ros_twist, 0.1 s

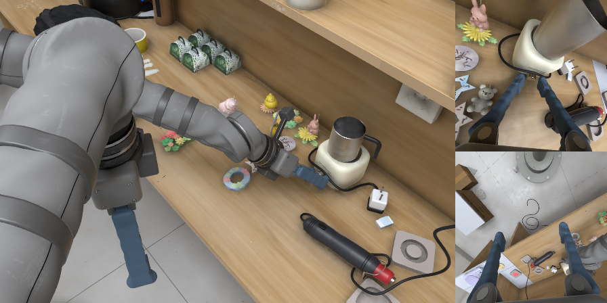R 472 -136 305, 0 0 -100, -7 100 0, 124. L 850 86 30, 74 -2 -67, 30 -88 36, 31. Camera 528 -432 767, 15 65 -75, 98 -22 1

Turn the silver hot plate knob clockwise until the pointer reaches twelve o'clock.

right_twist: {linear: {x: 0.000, y: 0.000, z: 0.000}, angular: {x: 0.00, y: 0.00, z: 0.00}}
right_gripper: {position: 0.124}
left_twist: {linear: {x: -0.088, y: -0.023, z: 0.052}, angular: {x: 0.08, y: -0.11, z: 0.00}}
left_gripper: {position: 0.031}
